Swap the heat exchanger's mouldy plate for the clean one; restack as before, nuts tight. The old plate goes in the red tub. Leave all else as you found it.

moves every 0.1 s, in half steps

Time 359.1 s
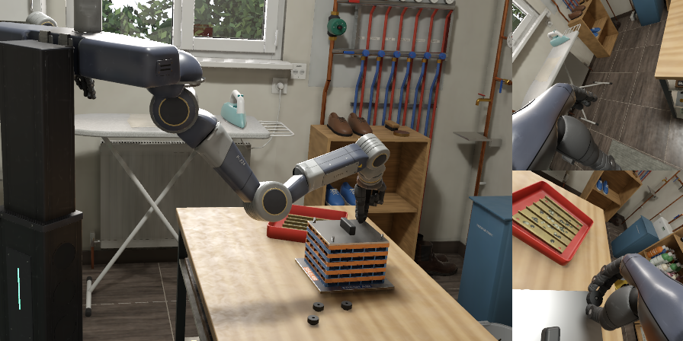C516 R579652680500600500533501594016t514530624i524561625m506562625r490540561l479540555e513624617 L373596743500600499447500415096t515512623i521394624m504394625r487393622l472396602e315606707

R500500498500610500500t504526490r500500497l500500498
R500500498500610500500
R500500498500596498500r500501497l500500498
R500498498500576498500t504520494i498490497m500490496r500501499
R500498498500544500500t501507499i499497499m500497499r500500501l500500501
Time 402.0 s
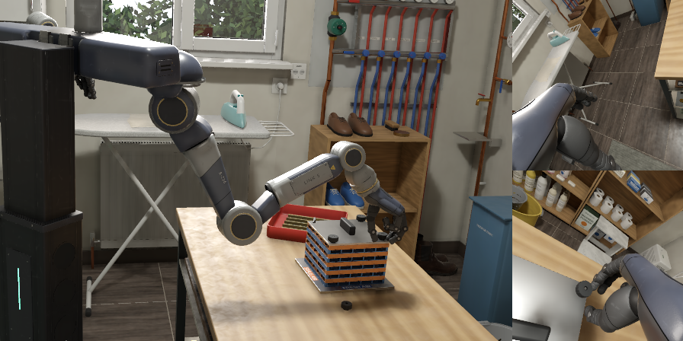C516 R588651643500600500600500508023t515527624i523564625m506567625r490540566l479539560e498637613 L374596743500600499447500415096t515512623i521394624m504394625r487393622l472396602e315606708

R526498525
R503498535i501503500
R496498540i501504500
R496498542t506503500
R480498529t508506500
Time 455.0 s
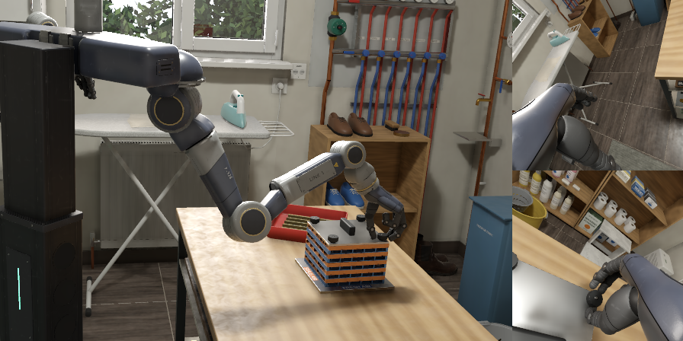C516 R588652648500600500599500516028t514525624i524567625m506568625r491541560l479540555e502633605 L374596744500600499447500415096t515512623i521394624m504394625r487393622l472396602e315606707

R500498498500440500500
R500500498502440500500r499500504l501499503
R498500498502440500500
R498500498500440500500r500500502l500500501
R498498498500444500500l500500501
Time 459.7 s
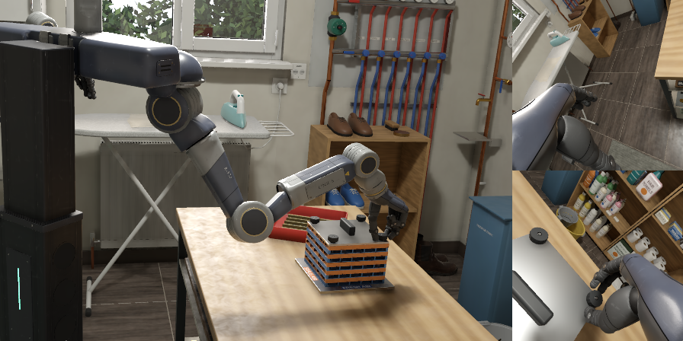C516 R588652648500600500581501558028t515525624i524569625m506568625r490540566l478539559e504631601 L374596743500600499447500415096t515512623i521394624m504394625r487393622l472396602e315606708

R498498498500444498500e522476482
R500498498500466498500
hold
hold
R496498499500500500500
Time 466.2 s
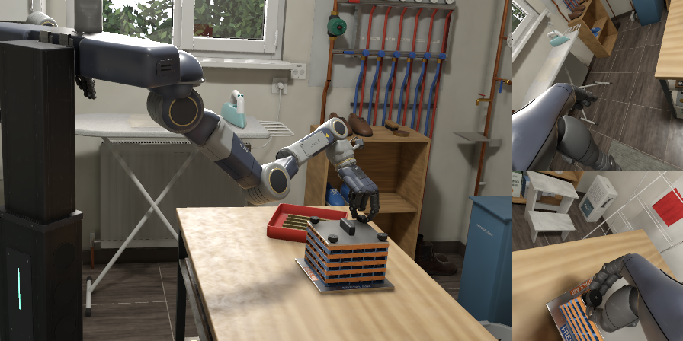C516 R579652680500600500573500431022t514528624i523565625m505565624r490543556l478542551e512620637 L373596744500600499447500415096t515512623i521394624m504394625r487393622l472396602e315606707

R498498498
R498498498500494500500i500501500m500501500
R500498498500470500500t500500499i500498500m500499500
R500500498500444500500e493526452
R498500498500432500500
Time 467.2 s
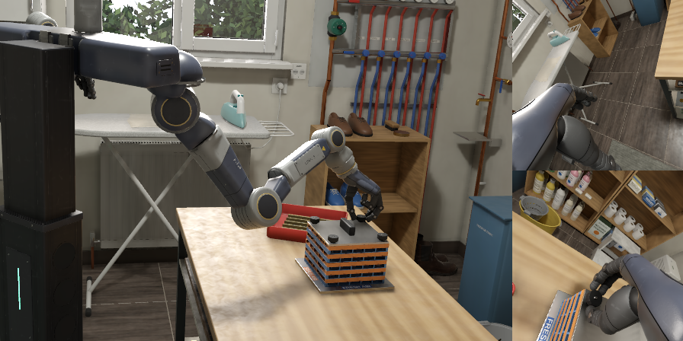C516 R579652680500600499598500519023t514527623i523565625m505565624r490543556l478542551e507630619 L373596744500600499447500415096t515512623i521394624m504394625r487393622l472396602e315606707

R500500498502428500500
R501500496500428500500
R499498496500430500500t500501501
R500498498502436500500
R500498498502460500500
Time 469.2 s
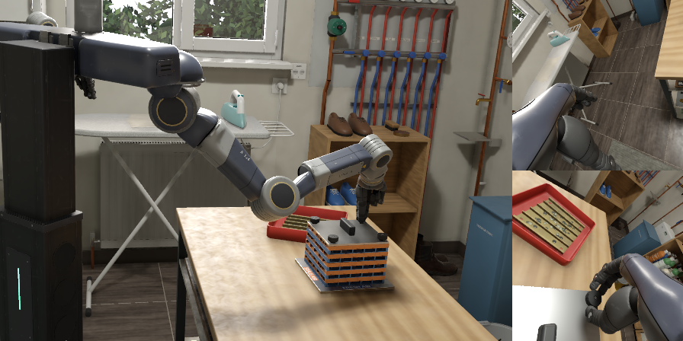C516 R579652679500600500519500598023t514526624i523565625m506564625r490541560l479539555e517621610 L374596744500600499447500415096t515512623i521394624m504394625r487393622l472396602e315606707

Rt501498501i501497501m501497501
Ri500495500m500495500
Ri500494500m500499500r500500501
Rt501507499i499496499m500497499
Rt502520495i498491497m500491496r500500498l500501498
Rt503531489i497485494m499486493r500500497l501500497
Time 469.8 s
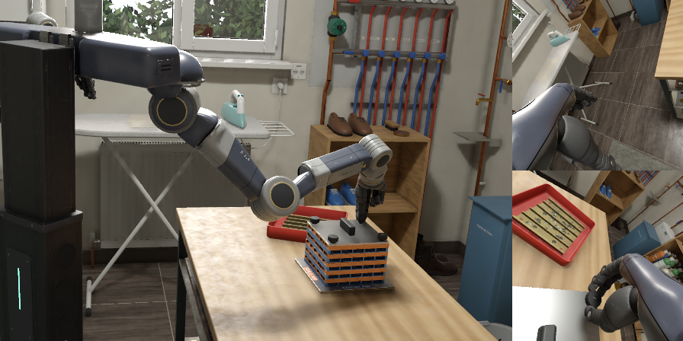C516 R579652680500600500519500598019t515528624i524561626m506562625r490540566l479539559e517621610 L374596744500600499447500415096t515512623i521394624m504394625r487393622l472396602e315606707

R498498498500504500500t503532487i497483493m499485492
R498498498500520500500t503525491i497485494m499486494r500500497l501501497
R498498498500536500500t503522493i498486495m500488495r500500497l501500497
R498498498500544500500
R498500498500546500500r500500497l500500498
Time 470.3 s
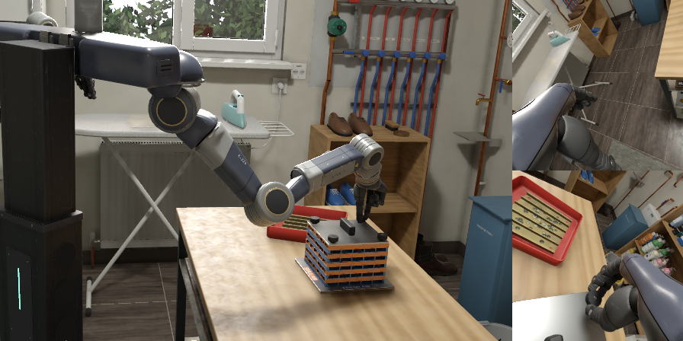C516 R579652680500600500541500591017t514529624i525561626m506561625r490540561l480539554e513624609 L374596744500600499447500415096t515512623i521394624m504394625r487393622l472396602e315606707

R498498498500546500500t503524492i497486495m500487494l500500498
R498498498498546500500t503523492i497487495r500501497
R498500498498546500500t503526491i496485495m499486494l500501498
R498498498500546500500t504529489i496484494m499484493
R498498498500546500500t503522492i497487495m499487494r499501498e492508509
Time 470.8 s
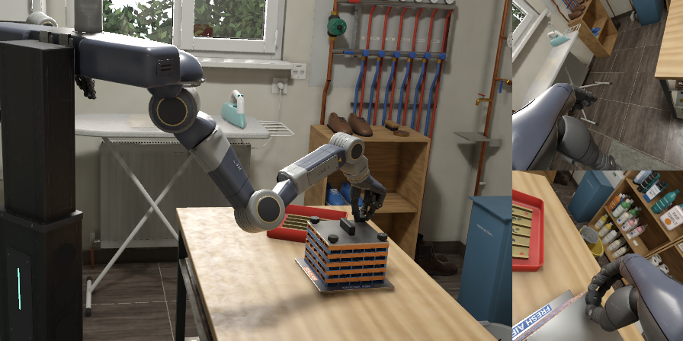C516 R579652680500600500576500565016t514529624i524561626m506561625r491541557l479540552e509629611 L373596744500600499447500415096t515512623i521394624m504394625r487393622l472396602e315606707

R498500498500546500500l500501499
R498500498500546500500r499501499
R498498498500546500500t504523492r500502499l500501500
R498498498500534500500
R498498498500522500500t504517495i498491497m499490496r500501500
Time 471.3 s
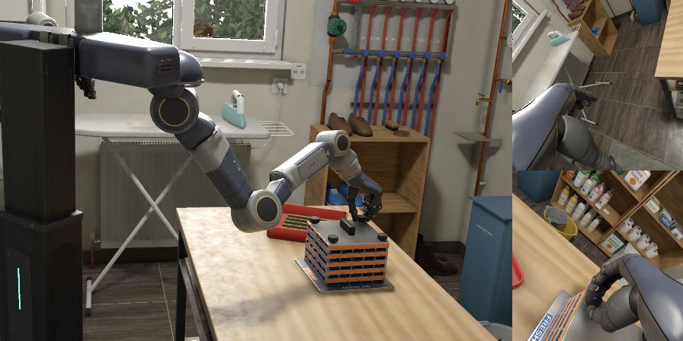C516 R579652680500600500595500531017t512529624i525560625m506561625r490543556l478541551e507630615 L374596744500600499447500415096t515512623i521394624m504394625r487393622l472396602e315606708

Rt503506499i499497499m500496499r500499500
R498498498500504500500t502499500i500501500m500500499
Rt502498500i500503500m500501500
Rt502497500i500504500m500502499
Rt502496500i500504500m500503500
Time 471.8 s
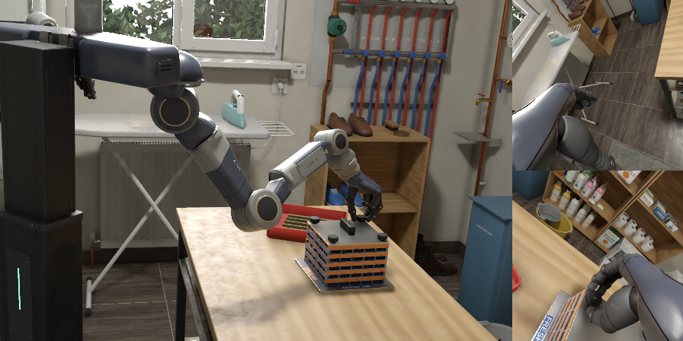C516 R579652680500600500597500526022t513526624i525563625m506564626r490542556l478541551e507630616 L374596744500600499447500415096t515512623i521394624m504394625r487393622l472396602e315606707

Ri499506500m500505500r500500503l500498503
Rt501500500i499504500m500504500r500499504l500499503
R498500498500494500500m500502500r500498508l501498506
R498500498500468500500
R498500498500440500500l500500503
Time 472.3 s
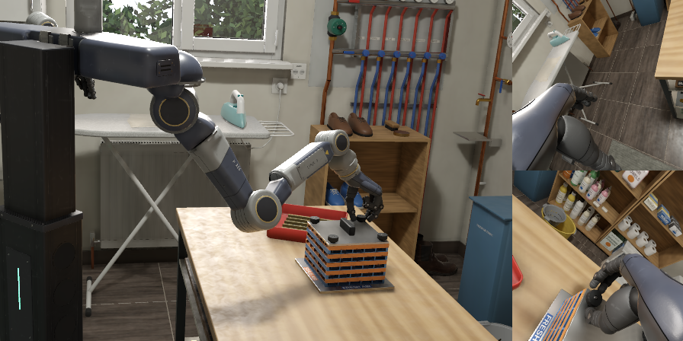C516 R579652679500600500593500536028t514525624i524568626m506569625r490540563l479539557e507630615 L374596744500600499447500415096t515512623i521394624m504394625r487393622l472396602e315606708

R500498498500426500500r500500502l500500502e512486468
R500498498500422500500r500500502l500500502
R500498498502422500500
R500498500502428500500
R498498500502456500500
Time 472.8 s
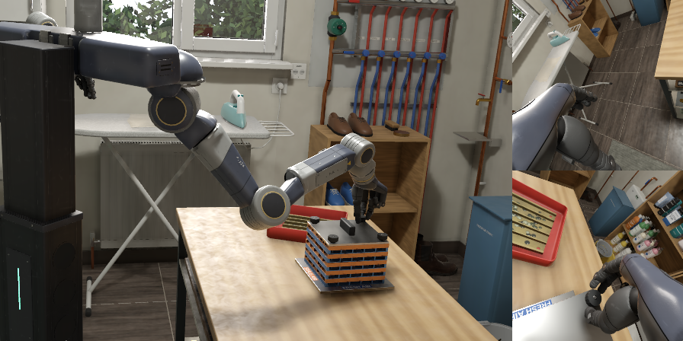C516 R579652679500600499549501587028t514525624i524568626m506568625r490540566l479539559e513625609 L374596743500600499447500415096t515512623i521394624m504394625r487393622l472396602e315606707

R498498500
R498498498500498500500
R498498498
hold
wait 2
R496500499
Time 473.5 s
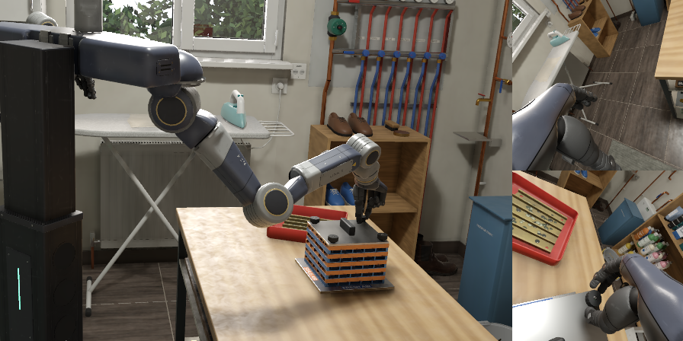C516 R579652680500600500543500590028t514525624i524568626m506568625r490540566l479539559e513624609 L374596744500600499447500415096t515512623i521394624m504394625r487393622l472396602e315606707

hold
hold
hold
Rt501504501i500494500m500495500
hold
Rt501504500i500494500m500495500
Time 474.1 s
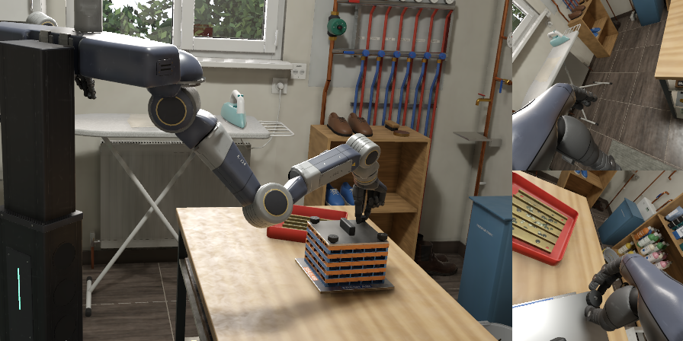C516 R579652680500600500543500590022t515527625i524564626m506565626r490540566l479539559e513624609 L374596743500600499447500415096t515512623i521394624m504394625r487393622l472396602e315606707

Rt500506500i500494500m500495500
Rt500503499i499498499m500499499
Rt501515496i498493498m500494497r500500499l500500499
Rt503527490i497488495m499488494r500500497l501500497
Rt504535485i497484494m499484493
R500498498500510500500t504533486r500500497
R500498498500528500500t504533486i498483493r500500497l501500498
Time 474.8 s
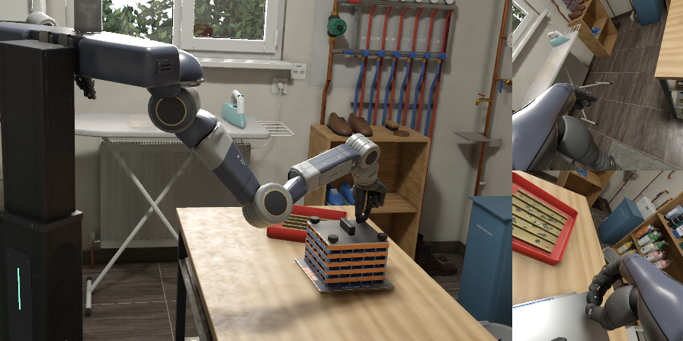C516 R579652679499600500545501589016t515530624i523562625m506563625r490540563l479539557e513625609 L374596743500600499447500415096t515512623i521394624m504394625r487393622l472396602e315606707

R500498498500542498500l500500498
R500498498500548498500m500484493r500500497l500500498
R500498498500548500500r500500497l500500498
R502498498500546500500t510533486i497486495m499483492l500501498
R503498496500546500500e494506509
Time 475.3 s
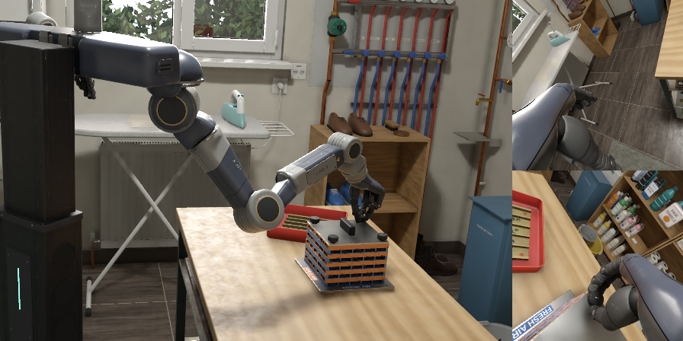C516 R578652680500600500577500564015t507531624i525558624m508564625r490540559l479539553e508629611 L373596744500600499447500415096t515512623i521394624m504394625r487393622l472396602e315606707

R501498496500548498500t514533486r500501498l500501498
R501498494500548500500t517533486m498481491
R503498495500548500500
R503498495500540500500t521532486m498480490r499501499l500501499
R504498493498526500500
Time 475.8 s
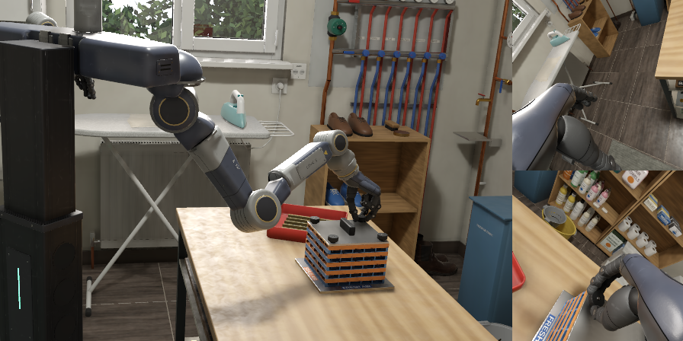C516 R578652681500600501596500528014t507532623i525556624m508565626r490541557l479541551e507630616 L373596744501600499447500415096t515512623i521394624m504394625r487393622l472396602e315606707

R504498493498514500500t510517495i498495498m498489496r500501500
Rt500499500i500501500m500499500r501499500l500499500
Rt500498500i500502500m500501500
R504498491t500497500i500503500m500502500
Rt501497500i500503500m500503500
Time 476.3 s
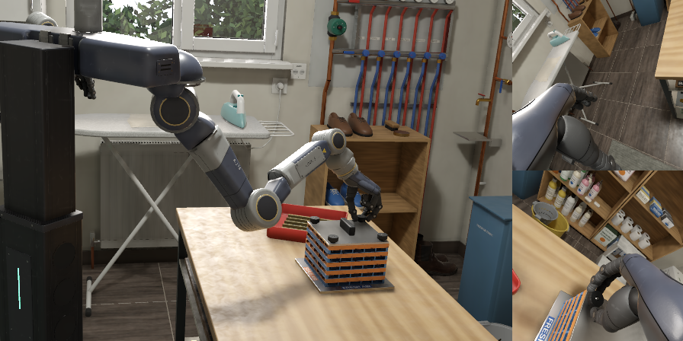C516 R579652680501600500598499522019t506529623i526559624m508567626r491540557l478540551e507630616 L373596744500600499447500415096t515512623i521394624m504394625r487393622l472396602e315606707

Rt503495500i500507500m499504500r500500502l501500502
Rt506496501i500508501m499501500r499501505l501499505
Rt506498501i499508501r499500505l500499504
Rt505500501i498504501
Ri498501500m499499499r500500502l500500502
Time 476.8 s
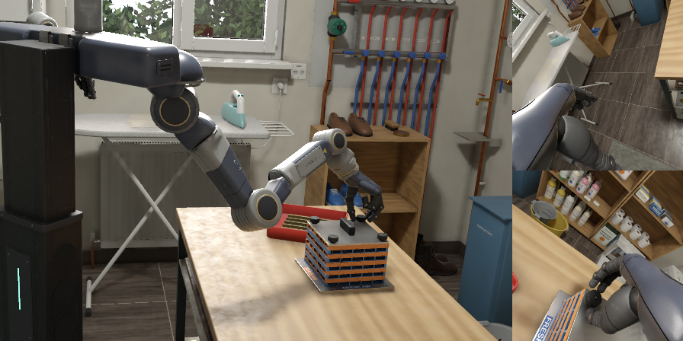C516 R579652679500600500598500522029t513524624i525569625m507569626r490540562l478539555e507630616 L374596743500600499447500415096t515512623i521394624m504394625r487393622l472396602e315606707

R498500500500486500500t502501500r500500502
R498500498500462500500r500500502
R498500498500446502500t502501500r500500502l500500502
R498500498500440500500r500500502e510492471
R500500498502438500500r500500502
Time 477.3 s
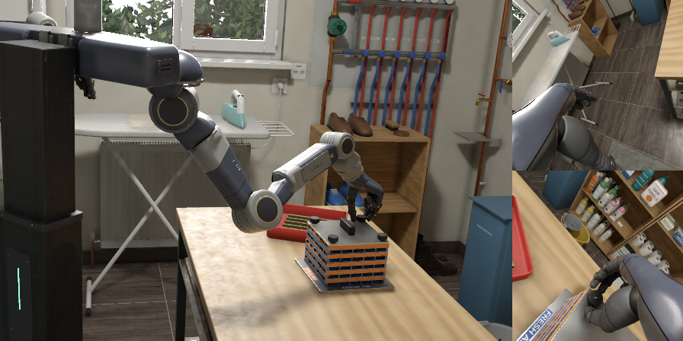C516 R579652680500600499584500554027t516526624i524569625m506568625r490540565l478539558e508629612 L373596744500600499447500415096t515512623i521394624m504394625r487393622l472396602e315606707

R501500496502440500500l501500502
R500500498502440500500t499499500
R498500498500440500500
R498498498500454500500t498499500
R500498498502478500500
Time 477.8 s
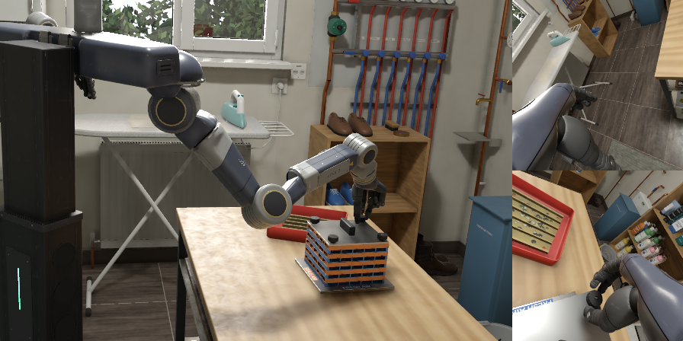C516 R579652680500600500545500589028t516526624i524569625m506568625r490540566l479539560e513625609 L374596744500600499447500415096t515512623i521394624m504394625r487393622l472396602e315606708

hold
hold
hold
R496486497t500498500i500502500m500502500
R495472493500496500500
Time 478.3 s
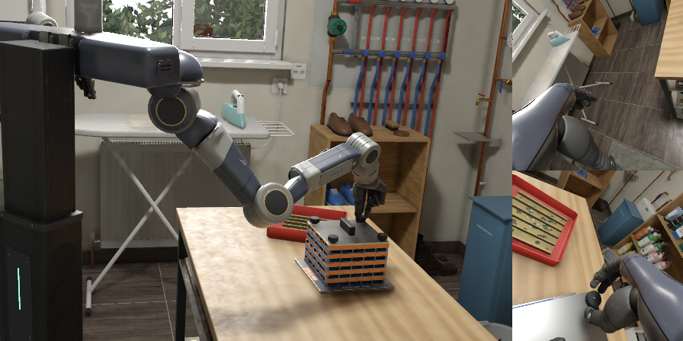C516 R579650679500600500543500590030t515524624i524569625m506569625r490540566l479539560e513624609 L374596744500600499447500415096t515512623i521394624m504394625r487393622l472396602e315606708

R488460477500484500500
R474458456500468500500
R456470424500446500500
R440484399500426500500e492494446
R433494385500414500500
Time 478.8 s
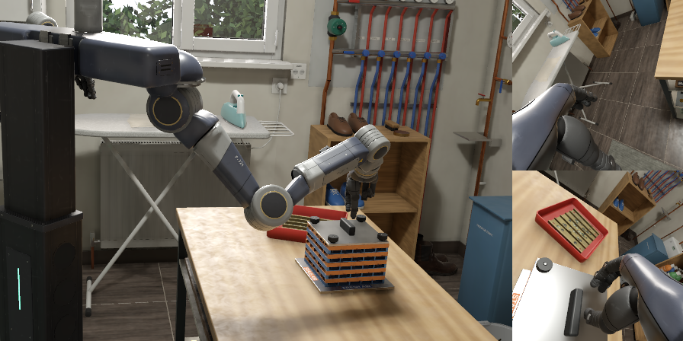C516 R569643661501600500497500600032t515523624i524571625m506570625r490540566l479539560e513623600 L374596743500600499447500415096t515512623i521394624m504394625r487393622l472396602e315606707

R431500383500412502500
R439506396500422502500e496486450
R450510415500436502500e497476442
R468512445498460502500e498478457
R483512472498480502500e498488477
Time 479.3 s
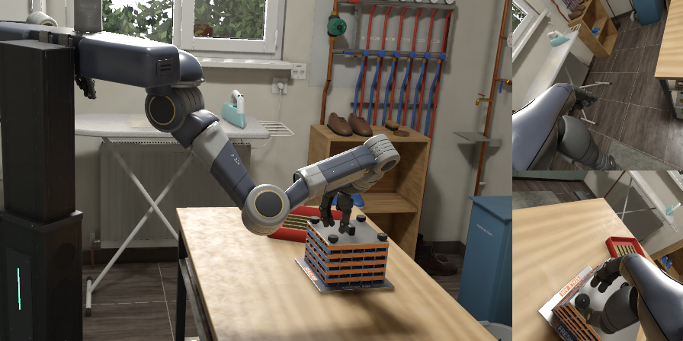C516 R556645640501600500444500583032t515523624i524570625m506570625r490540566l479539560e511619587 L374596743500600499447500415096t515512623i521394624m504394625r487393622l472396602e315606707

R492510490e502494492
hold
hold
hold
R498506498t500501500
R498514498i500499500m500499500e500496492
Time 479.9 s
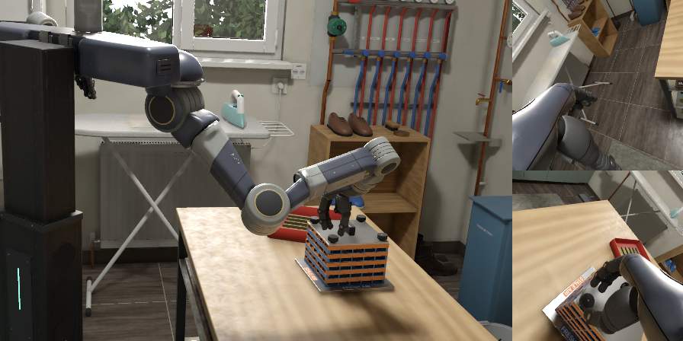C516 R556646639500600500443500582032t515523624i524570625m506570625r490540566l479539560e511619586 L374596744500600499447500415096t515512623i521394624m504394625r487393622l472396602e315606707

R498520500e499494485
R500524498e498498491
R498520498
R498512500t500504500i500496500m500497500
R498504500t500505500i500495500m500496500
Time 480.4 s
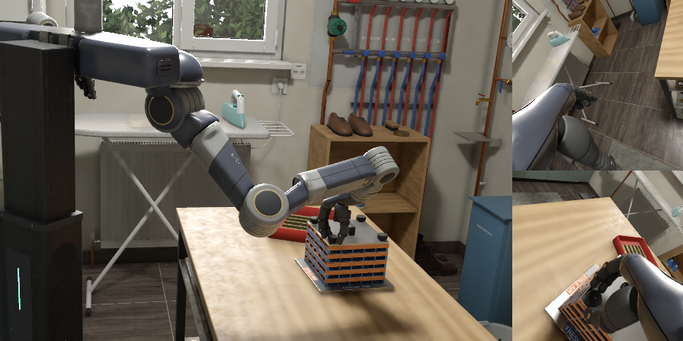C516 R556651639500600500443500582030t515524624i524570625m506569625r490540566l479539560e510619584 L374596743500600499447500415096t515512623i521394624m504394625r487393622l472396602e315606708

Rm500496500
Rt501500500i500495500m500496500
Rt500499500i500495500m500496500
Ri500495500m500496500
Rt500502500i500499500m501500500
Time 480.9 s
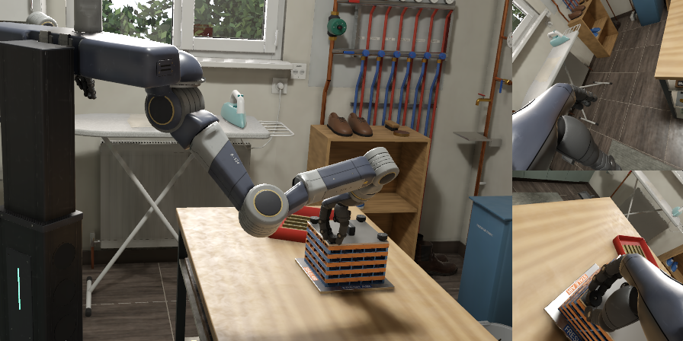C516 R556652639500600500443500582022t515526625i524563626m506563625r490540566l479539560e510619584 L374596744500600499447500415096t515512623i521394624m504394625r487393622l472396602e315606708

Rt501515496i499495498m500496498r500500499l500500498
Rt503528490i498489495m499490495r500500497
Rt504535486i497484494m499485493l501500497
R498500500502504500500t504525491i498488496m499489495r500500497
R498498500500520500500t503521493i498489496m500490496r500500497l501500497
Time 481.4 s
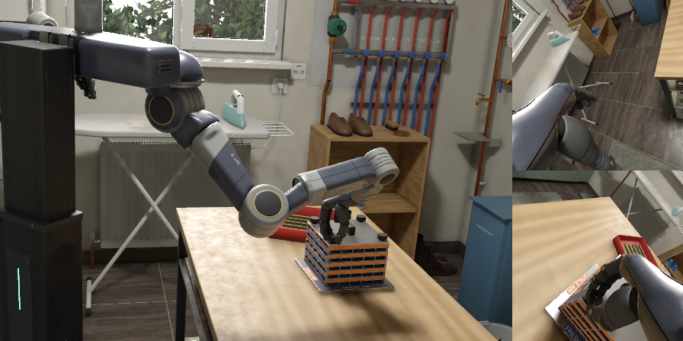C516 R556652639500600500444500583017t514530624i524562625m506562625r490540563l479539557e510619584 L374596743500600499447500415096t515512623i521394624m504394625r487393622l472396602e315606708

R498498500500538500500r500500497
R498498500500552500500r500500497l500500498
R498498500500560500500r500500497l500500498
R498498500500564500500l500500498e447536492
R498498500500564498500r500501498l500501498
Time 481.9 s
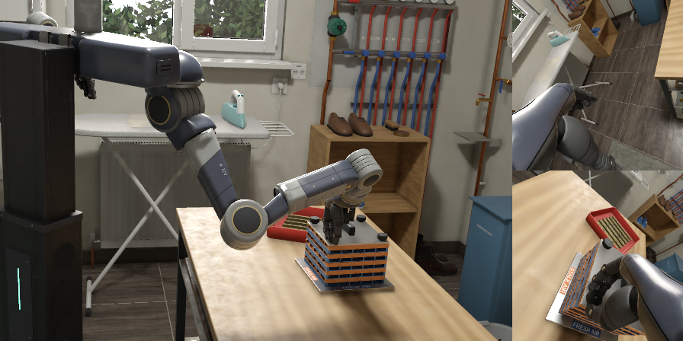C516 R556652639500600500489500599017t514530624i524562625m506562625r491540559l479539554e499627581 L374596743500600499447500415096t515512623i521394624m504394625r487393622l472396602e315606708

R498498500500564498500t504522492l500501498e446544516
R498498500500564500500t504524491i497488496r499501498e446552544
R498498500500564500500t504527490i497487496m500488495r499501499l500501499e447552563
R498498500500564500500t504530488i497485495m499487494e449544561
R498498500500566500500t504531487i497483494m499486494r500502499l500501499
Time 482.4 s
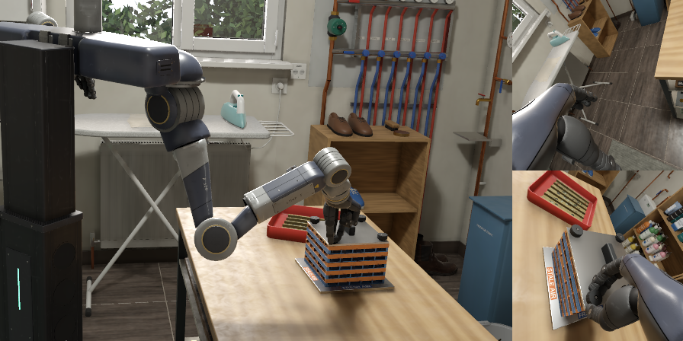C516 R556652639500600500548500588017t515530624i524562625m506562625r490541557l478541551e485640592 L374596744500600499447500415096t515512623i521394624m504394625r487393622l472396602e315606708

R498498500500566500500
R498498500500564500500
R498498500500564500500
R498498500498564500500
R498498500498564500500t503527489i498485494m500488494
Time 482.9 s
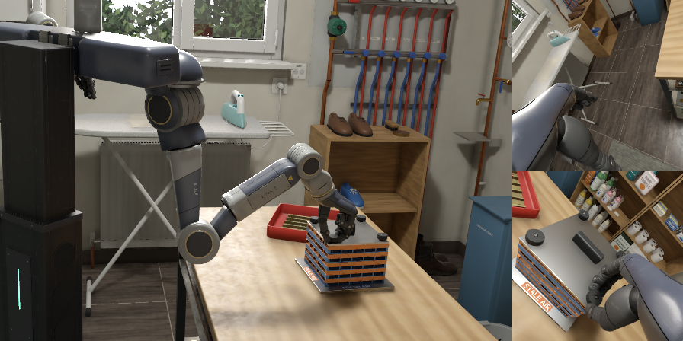C516 R556652639500600500590500544017t515530624i523562625m505562625r490543556l478541551e475645601 L374596744500600499447500415096t515512623i521394624m504394625r487393622l472396602e315606708

R498498500500564500500t504530487i498483493m500486493
R498498500500562500500
R500498500500556500500e518496502
R500498500500550500500
R500498500500548502500
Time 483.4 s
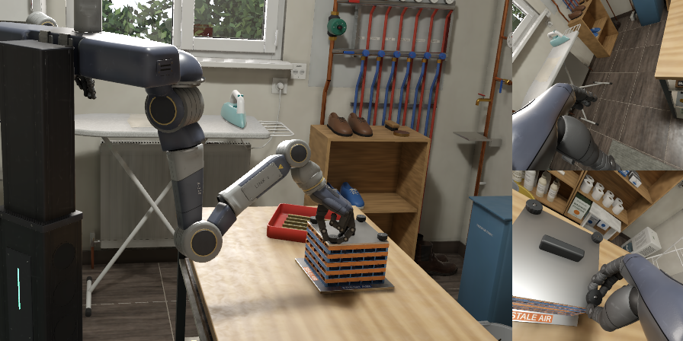C516 R556652639500600501600500491016t514531624i525562625m505562624r490543556l478541551e476645604 L373596743500600499447500415096t515512623i521394624m504394625r487393622l472396602e315606708

R500498500500546502500t504527489i496485494m501488494
R500498500500546500500t504529488
R498498500498546500500t505530487i496484494m500487494
R498498500500546502500
R498498498500544502500t504527489i498485494m500487494
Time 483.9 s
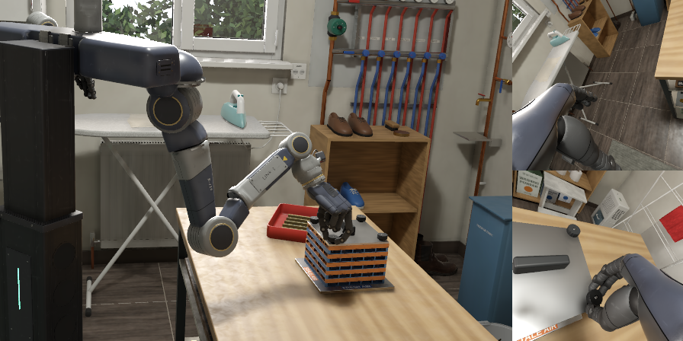C516 R556652639500600500586500449017t515531624i524562625m505562625r490543556l478541551e485643607 L374596744500600499447500415096t515512623i521394624m504394625r487393622l472396602e315606707

R498498498500532500500t503520493i498488496m501490496r500501499
R498498498500518500500t502516495i498491497m501493497
R498498500500508500500t501506499i499497499m499497499r499500500
Rt499500500i500501500m499500500r500499500
Rt500499500i500502500m499502500
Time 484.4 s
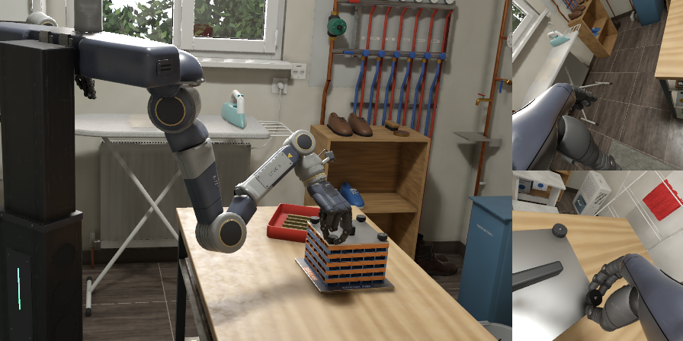C516 R556652639500600500576500435020t515529624i524564625m505564625r490543556l478541551e488641609 L374596743500600499447500415096t515512623i521394624m504394625r487393622l472396602e315606707

Rt500498500i499503500m499503500
Rt500497500i499503500m499503500
hold
hold
R500500498500492500500m501500500r500499502l501498502
R501500496500456502500m501501500r500498506l501498505e474508479
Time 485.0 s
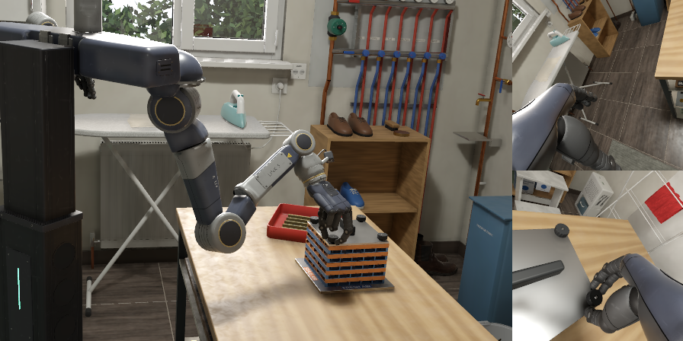C516 R556652639500600500578500437026t515526624i523568626m505567625r490542556l478541551e488642608 L373596744500600499447500415096t515512623i521394624m504394625r487393622l472396602e315606707

R499500496500416502500m501501500r500499505l500499504
R498500498502396500500i501501500m501501500l500499503
R498500500502392498500r500500502l500500502
R498500498502392498500r500500502e471504480
R500500498500392500500r500499503l500500502
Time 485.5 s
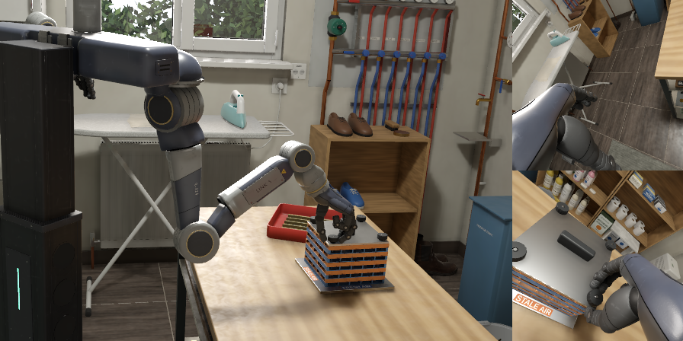C516 R555652639499600499595501532027t515526624i524568625m506568625r490541562l478539556e475645602 L373596744501600499447500415096t515512623i521394624m504394625r487393622l472396602e315606707

R502500498500392500500r500500502
R500500498502390500500r500500502l500500502
R499500496502390500500
R499500496502400500500l501500501e566460454
R500498498502438500500r500500501
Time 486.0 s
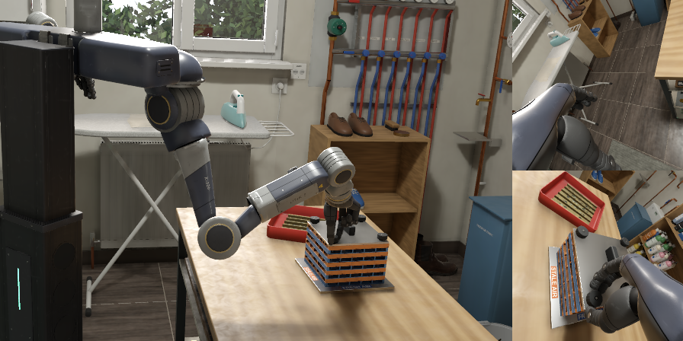C516 R556652639500600499528501596027t515526624i524568625m506568625r490541565l479539559e488638591 L374596743500600499447500415096t515512623i521394624m504394625r487393622l472396602e315606708

R498498498502478500500
R498500500502496500500
Rl500500501
R498498498
R498498498500492500500
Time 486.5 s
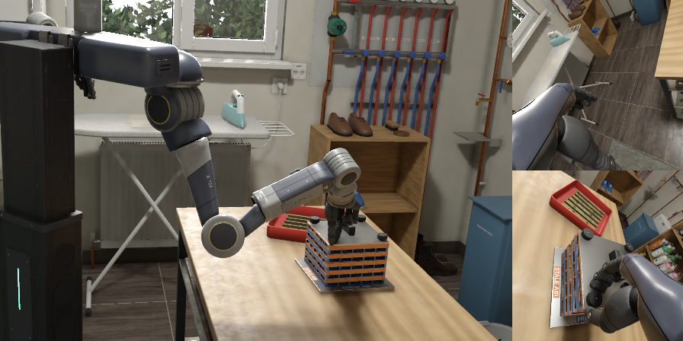C516 R556652639500600500523500597027t515526624i524568625m506568625r490541566l479539559e490637590 L373596744500600499447500415096t515512623i521394624m504394625r487393622l472396602e315606708

R498500498500456500500
R500500498500422500500
R500498498500440500500
hold
hold
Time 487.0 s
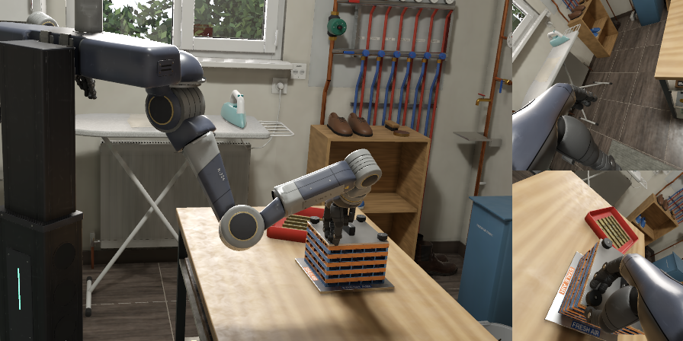C516 R556652639500600500484500599027t515526624i524568625m506568625r490541566l479539560e499631588 L374596744500600499447500415096t515512623i521394624m504394625r487393622l472396602e315606708

hold
hold
hold
Rt500505500i500495500m500495500
hold
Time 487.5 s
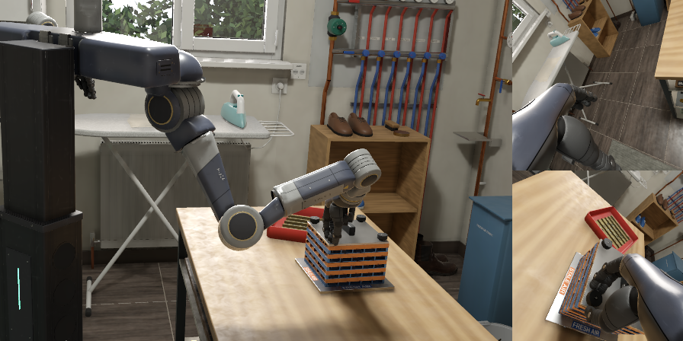C516 R556652639500600500484500599024t515527624i524566626m506566625r490541566l479539560e499631588 L374596743500600499447500415096t515512623i521394624m504394625r487393622l472396602e315606708

Ri500495500m500495500
Rt500499500i500494500
Ri500494500m500500499
Rt501507498i499497499m500496499
Rt502522494i498493497m500491497r500500498l500500498
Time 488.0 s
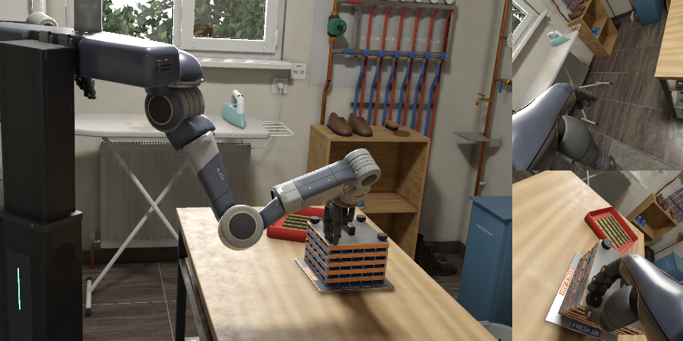C516 R556652639500600500484500599020t515527624i524562626m506563625r490541566l479539560e499631588 L374596744500600499447500415096t515512623i521394624m504394625r487393622l472396602e315606708

Rt503527491i498491496m500489496r500500497
R500500498500510500500i498490496l501500497
R500500500500528500500i498488496m499488495r500500497l501501497
R498500500500546500500i498487496r500500497
R498498500500558500500t503528489i498486495m499486494l500500498e454528507
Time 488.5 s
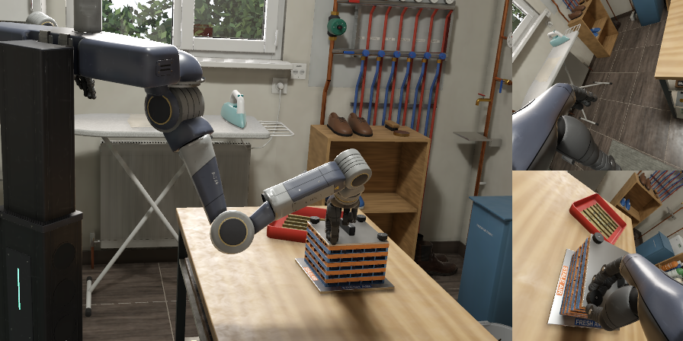C516 R556652639500600500509500600017t514530624i524562625m506563625r490541561l479540555e495634589 L373596743500600499447500415096t515512623i521394624m504394625r487393622l472396602e315606708

R500500500500562500500t504531487i497485494m500485493r500500497l500500498
R500500498500564500500t504532486i497484494m500484492l500500498
R498498498500566500500t505533486r500501497l500501498
R500498498500566498500i497485494l500501498e455530542
R500500498500564498500
